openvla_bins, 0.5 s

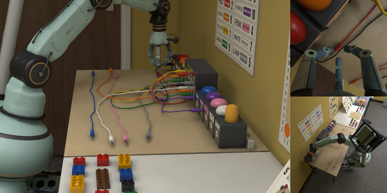R 66 -146 2159, 3 96 29, -93 13 -34, 32, tips 0 -24 147, 21 12 147, -21 12 146. Base. Camera 1292, 1 -96 -29

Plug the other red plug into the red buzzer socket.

125 140 132 128 136 131 57 128 128 128 128 128 128 128 128 128 128 128 128
